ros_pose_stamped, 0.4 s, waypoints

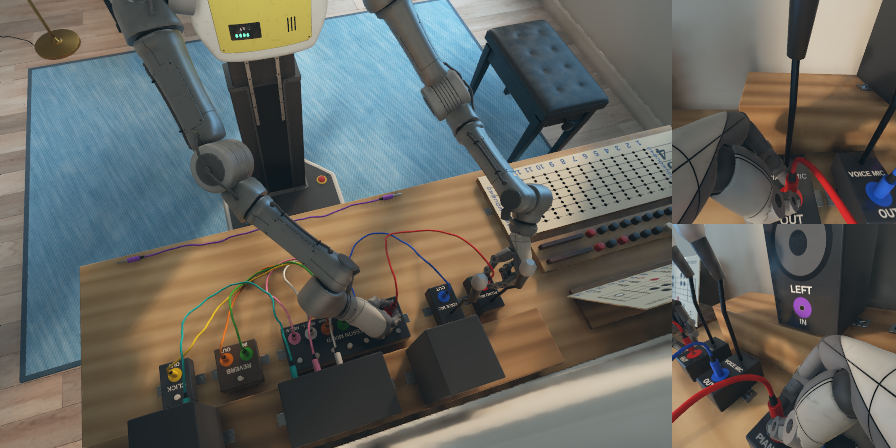R 720 152 75, -28 59 -75, 91 41 -1, 3, tips 16 36 135, 17 62 135, 7 48 71, -11 46 64. L 716 426 74, 7 -59 -81, -98 -21 7, 3, tips 16 -37 135, 17 -64 136, 7 -49 67, -11 -47 60. Base. Camera 947 -97 1074, -44 16 -88, 28 96 4
right_pose: {position: {x: 0.7199, y: 0.1519, z: 0.0752}, orientation: {x: -0.510, y: -0.786, z: -0.184, w: 0.298}}
right_gripper: {position: 0.0028}
right_thumb: {thumb_x: 0.0161, thumb_y: 0.0358, thumb_z: 0.1345}
right_index: {index_x: 0.0172, index_y: 0.0615, index_z: 0.1354}
right_middle: {middle_x: 0.0070, middle_y: 0.0481, middle_z: 0.0714}
right_ring: {ring_x: -0.0106, ring_y: 0.0458, ring_z: 0.0639}
left_pose: {position: {x: 0.7159, y: 0.4261, z: 0.0737}, orientation: {x: 0.746, y: -0.589, z: 0.220, w: 0.220}}
left_gripper: {position: 0.0030}
left_thumb: {thumb_x: 0.0163, thumb_y: -0.0373, thumb_z: 0.1345}
left_index: {index_x: 0.0169, index_y: -0.0642, index_z: 0.1360}
left_middle: {middle_x: 0.0070, middle_y: -0.0488, middle_z: 0.0673}
left_ring: {ring_x: -0.0111, ring_y: -0.0465, ring_z: 0.0600}
base: {forward: 0.0000, left: 0.0000, turn_left: 0.000}

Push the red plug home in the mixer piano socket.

right_pose: {position: {x: 0.7188, y: 0.1507, z: 0.0716}, orientation: {x: -0.507, y: -0.786, z: -0.188, w: 0.301}}
right_gripper: {position: 0.0098}
right_thumb: {thumb_x: 0.0151, thumb_y: 0.0328, thumb_z: 0.1341}
right_index: {index_x: 0.0162, index_y: 0.0692, index_z: 0.1350}
right_middle: {middle_x: 0.0071, middle_y: 0.0473, middle_z: 0.0784}
right_ring: {ring_x: -0.0106, ring_y: 0.0439, ring_z: 0.0711}
left_pose: {position: {x: 0.7159, y: 0.4268, z: 0.0718}, orientation: {x: 0.746, y: -0.589, z: 0.219, w: 0.221}}
left_gripper: {position: 0.0083}
left_thumb: {thumb_x: 0.0158, thumb_y: -0.0326, thumb_z: 0.1340}
left_index: {index_x: 0.0163, index_y: -0.0687, index_z: 0.1359}
left_middle: {middle_x: 0.0070, middle_y: -0.0488, middle_z: 0.0683}
left_ring: {ring_x: -0.0110, ring_y: -0.0460, ring_z: 0.0615}
base: {forward: 0.0002, left: 0.0000, turn_left: 0.000}
